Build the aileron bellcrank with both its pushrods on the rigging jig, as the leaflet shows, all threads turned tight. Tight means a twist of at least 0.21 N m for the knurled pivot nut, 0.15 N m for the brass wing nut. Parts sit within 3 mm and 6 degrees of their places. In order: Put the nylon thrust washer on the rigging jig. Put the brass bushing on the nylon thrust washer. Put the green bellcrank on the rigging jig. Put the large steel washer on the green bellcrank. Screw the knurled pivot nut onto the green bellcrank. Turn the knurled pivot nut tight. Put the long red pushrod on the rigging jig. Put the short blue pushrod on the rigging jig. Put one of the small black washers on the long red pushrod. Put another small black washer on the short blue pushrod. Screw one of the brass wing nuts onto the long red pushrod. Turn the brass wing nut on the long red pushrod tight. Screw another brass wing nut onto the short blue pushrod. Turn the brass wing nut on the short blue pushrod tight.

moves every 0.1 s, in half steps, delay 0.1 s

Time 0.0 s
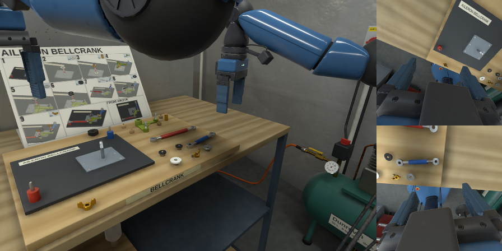C521 R529542406500600500555500583094e596506368 L428521337500600500555500584094e495488300

hold
B500500496
B501500487
B502500474
B503499461
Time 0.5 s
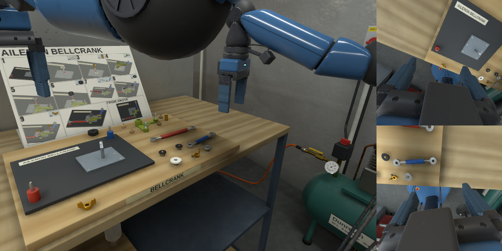C521 R532542407500600500557500582094e597506368 L429521341500600500557500582094e495488302

B504499450
B505499441
B505499434
B506498429
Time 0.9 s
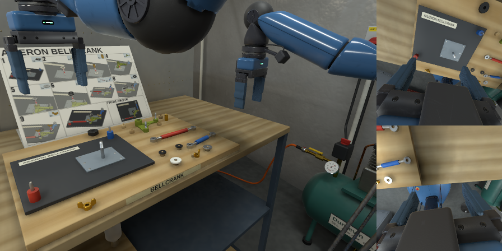C521 R548542417500600500570500571094e604506367 L435521368500600500570500572094e494488317

B506498427
B505499427
B505499429
B505499434
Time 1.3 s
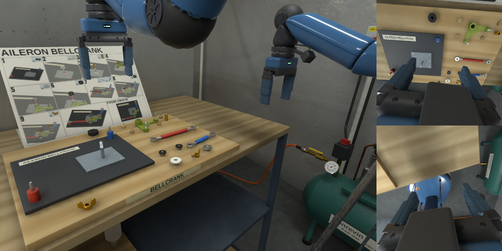C521 R572542426500600500584500554094e616506364 L451521404500600500584500554094e497488340

B505499441
B504499449
B503499459
B502500472
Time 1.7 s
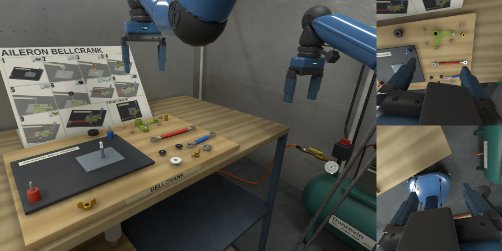C521 R591542429500600500592500538094e624506360 L469521428500600500592500539094e503488359

B501500485
hold
hold
hold
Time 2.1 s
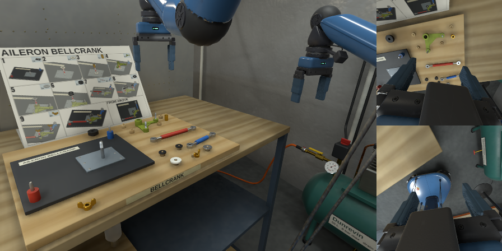C521 R596542429500600500594500535094e627506358 L474521433500600500594500535094e506488364

hold
hold
L509520478500500500460
L517542449500500500460
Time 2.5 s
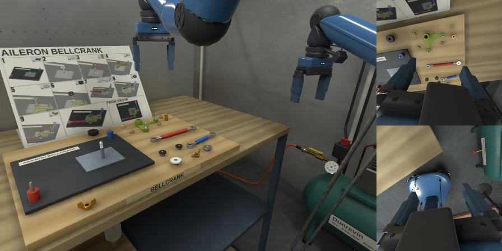C521 R596542429500600500594500535094e627506358 L473521432500600500594500535094e505488364

L521550427500500500460
L525548416
L528544409500500500460
L528540409
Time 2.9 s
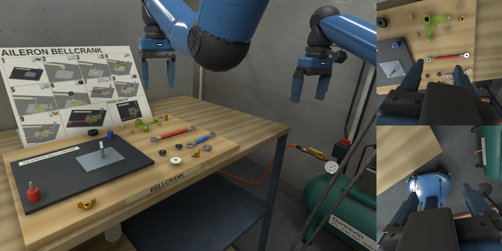C521 R596542429500600500594500535094e627506359 L479532416500600500594500535057e511497350

L529544411
L529548411
L527552412
L527552412
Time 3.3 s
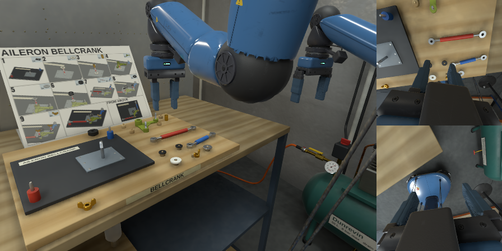C521 R596542429500600500594500535094e627506359 L485542396500600501594500535039e520504330

L528552409
L525550413
L521540431
L518528451
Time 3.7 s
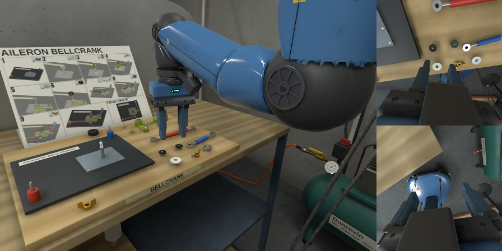C521 R596542429500600500594500535094e627506359 L491554376500600500594500535039e531506310

L510514475
hold
L498500501
hold
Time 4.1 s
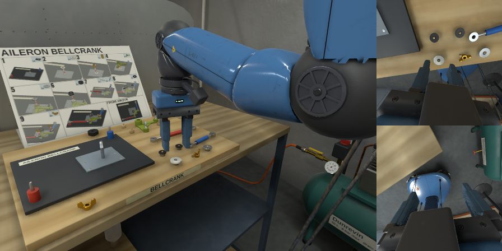C521 R596542429500600500594500535094e627506359 L493557372500600500594500535039e535505304

L500502500
L502516499
L501532497
L499538498
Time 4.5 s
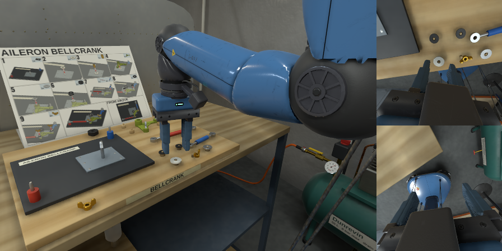C521 R596542429500600500594500535094e627506359 L493559372500600500594500535039e535505304

L498536501
L498524501
L500510500
hold
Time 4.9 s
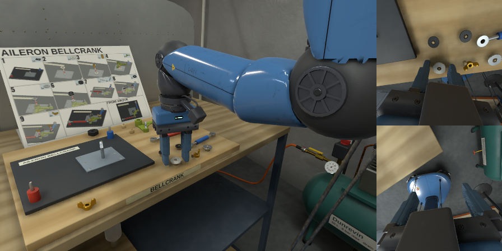C521 R596542429500600500594500535094e627506359 L492566372500600500594500535039e535505304

hold
L500498500500500500461
hold
hold
hold
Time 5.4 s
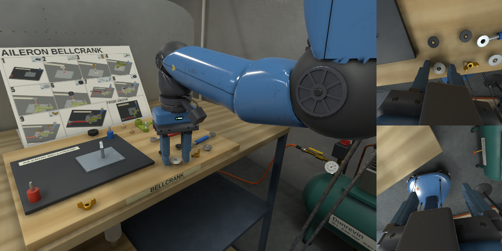C521 R596542429500600500594500535094e627506359 L493566372500600500594500535039e535505304

hold
hold
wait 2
L500484500
L499468498
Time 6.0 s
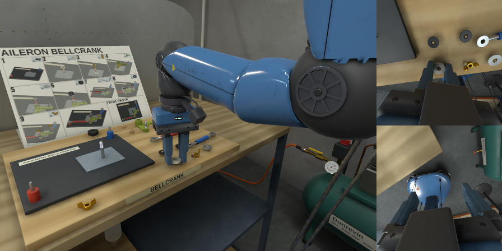C521 R596542429500600500594500535094e627506359 L493566372500600500594500535026e535505304

L490454498500498500500
L475444499500494500500
L445448501500486500500
L415462501499478498500
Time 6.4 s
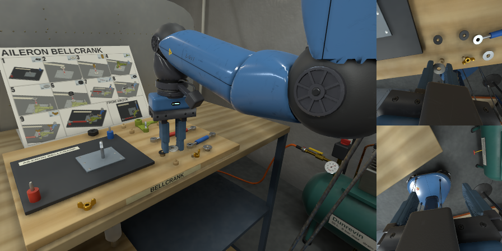C521 R596542429500600500594500535094e627506359 L490556372500600501593500537026e535505305

L398478502497474499500
L394492502498472501500
L393498501499472503500
L399500500499474503500
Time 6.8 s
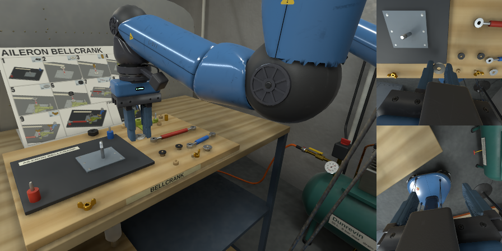C521 R596542429500600500594500535094e627506359 L469551372501600500584499554026e525506317

L417500500501478502500
L439498499501484502500
L469500500
hold
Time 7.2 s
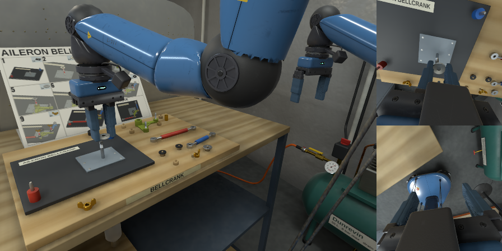C521 R596542429500600500594500535094e627506359 L450550372500600500574500567026e514504325

L500498500500500500500
L502498499
L502500499
L503506501
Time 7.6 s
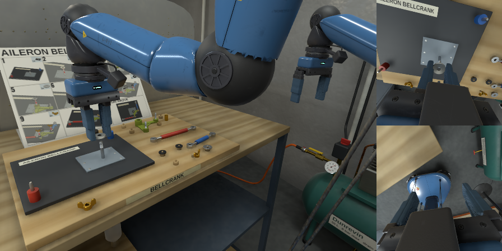C521 R596542429500600500594500535094e627506359 L449550372500600500574500568026e513504325

L503512501
L502512499
L500510500
L500508500
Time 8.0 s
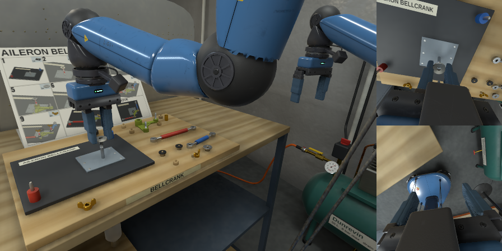C521 R596542429500600500594500535094e627506359 L449553372500600500574500567026e514504325

L500506500
L500504500
hold
hold
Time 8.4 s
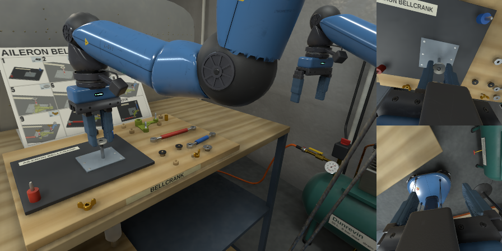C521 R596542429500600500594500535094e627506359 L449554372500600500574500567026e514504325

L502520499
L502540499
L500544500
L500540500
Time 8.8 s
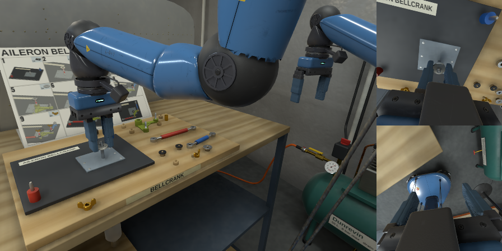C521 R596542429500600500594500535094e627506359 L449559372500600500574500567026e514504325

L502524499
L502508499500500500510
L500502500
hold
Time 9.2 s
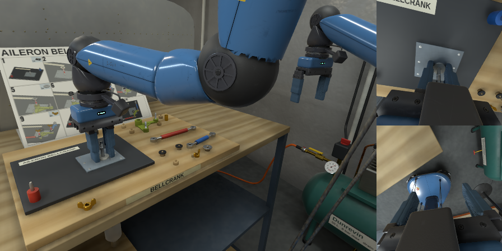C521 R596542429500600500594500535094e627506359 L449564372500600500574500567026e514504325

hold
hold
hold
hold
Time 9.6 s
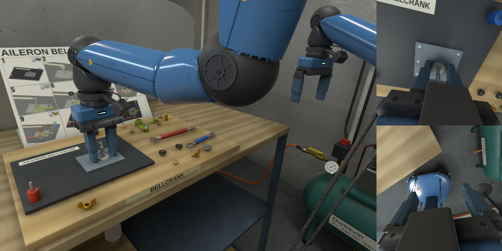C521 R596542429500600500594500535094e627506359 L449564372500600500574500567035e514504325

hold
L499490498
L499476498
L500456500
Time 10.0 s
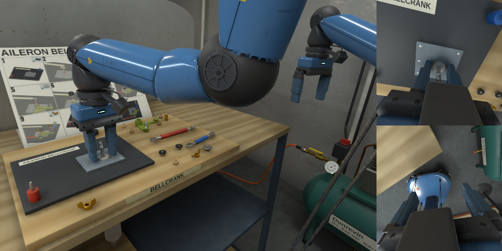C521 R596542429500600500594500535094e627506359 L449563372500600500574500567036e514504325

L502438504
L507424519
L516422537500500500489
L528454564
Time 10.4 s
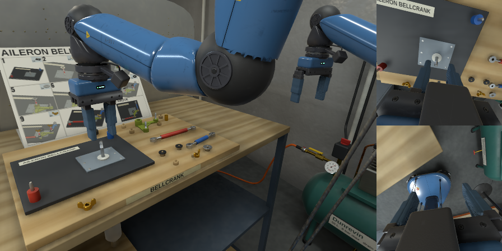C521 R596542429500600500594500535094e627506359 L450548374500600500574500568036e513504326

L537492587
L540512596
L540518596
L541520598
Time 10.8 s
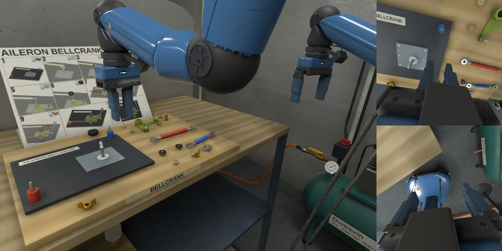C521 R596542429500600500594500535094e627506359 L458546394500600500574500567025e511502333

L540520596502498499500
L540520596
L540520596
L540520596
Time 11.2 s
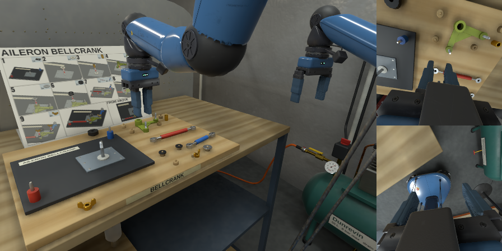C521 R596542429500600500594500535094e627506359 L467551415500600500573500568025e509498345

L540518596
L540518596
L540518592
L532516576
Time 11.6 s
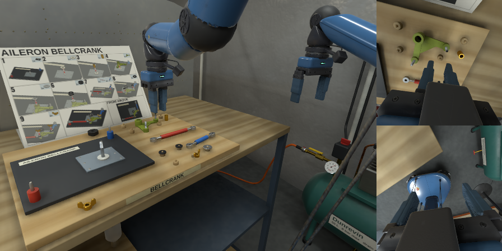C521 R596542429500600500594500535094e627506359 L476555437500600500573500568025e508490361

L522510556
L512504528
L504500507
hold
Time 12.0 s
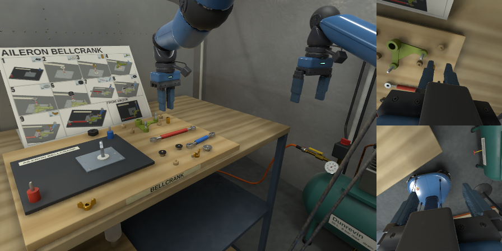C521 R596542429500600500594500535094e627506359 L481557447500600500573500568025e507481373

hold
hold
L510500470
L519500441
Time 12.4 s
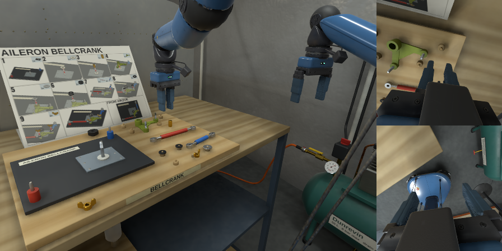C521 R596542429500600500594500535094e627506359 L481557446500600500573500568025e507481373

L521500431
L517498437
L511500461
hold
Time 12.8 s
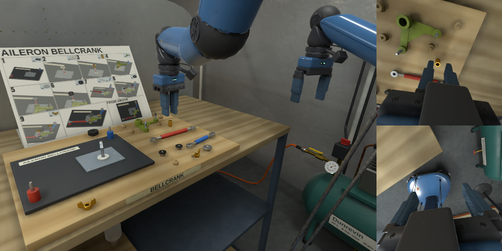C521 R596542429500600500594500535094e627506359 L485557432500600501573499568025e512493358

hold
hold
hold
hold
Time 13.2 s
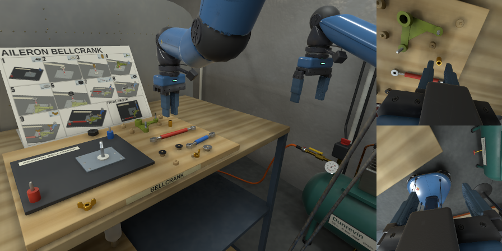C521 R596542429500600500594500535094e627506359 L485558432500600500573500568025e513494357

R501498497
L501498497
L500498500
hold
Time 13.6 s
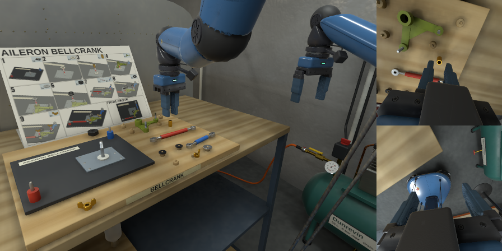C521 R596542429500600500594500535094e627506359 L485557432500600500573500568025e513494357

hold
hold
L499514498
L499528498
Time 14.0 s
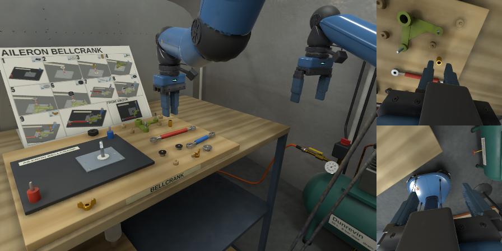C521 R596542429500600500594500535094e627506359 L485558432500600500573500568025e513494357

L500532500
L500528500
L502518499
L500508500
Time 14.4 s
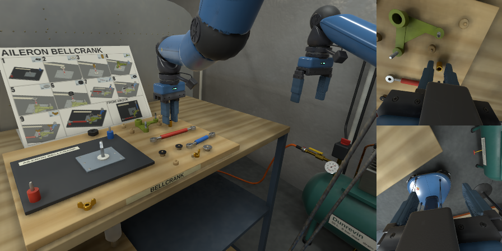C521 R596542429500600500594500535094e627506359 L485564432500600500573500568025e513493358

L500504500
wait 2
L502498499500500500475
hold
L500500500
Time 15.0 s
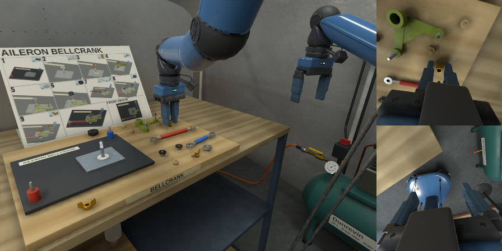C521 R596542429500600500594500535094e627506359 L485565432500600500573500568025e513493358

hold
hold
hold
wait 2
L500484500
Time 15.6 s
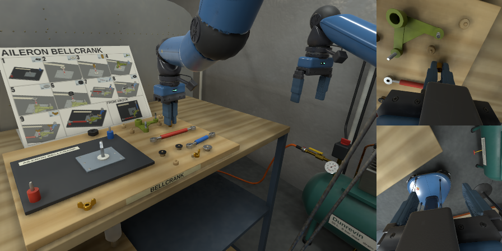C521 R596542429500600500594500535094e627506359 L485565432500600500573500568012e512493358

L499466498
L495448491
L489438479
L473442451
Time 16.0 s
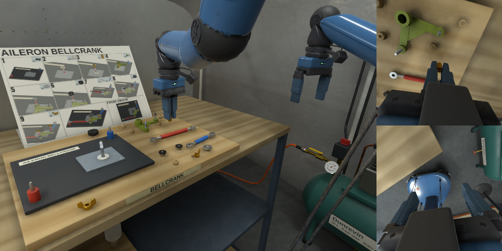C521 R596542429500600500594500535094e627506359 L485558431500600500573500568012e513494356

L455454424
L445472409
L442490404
L443500401
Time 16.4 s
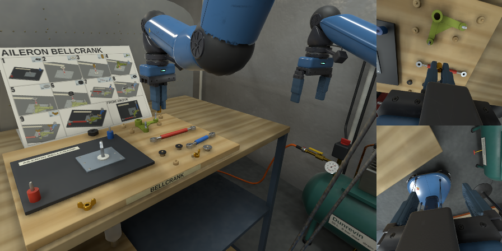C521 R596542429500600500594500535094e627506359 L476548417500600501573499568012e512499346

L442500404
L442500404
L442500404
L442502404
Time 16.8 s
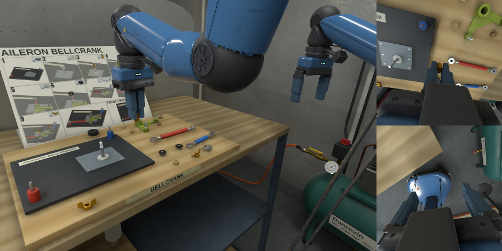C521 R596542429500600500594500535094e627506359 L463548395501600501573499568012e513502334

L446502406
L454500422
L467500443
L483500471
